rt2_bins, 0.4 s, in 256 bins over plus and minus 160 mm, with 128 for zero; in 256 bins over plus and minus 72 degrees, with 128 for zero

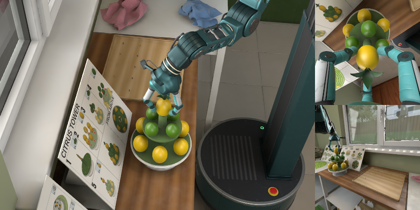R 464 376 252, 0 0 -100, -95 -32 0, 48, tips 0 -32 153, 28 16 153, -28 16 153. Base. Camera 504 1354 1320, -1 -68 -74, -100 -2 4

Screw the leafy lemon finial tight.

0 128 128 127 128 128 122 206 128 135 125 120 123 124 137 123 124 128 128 128
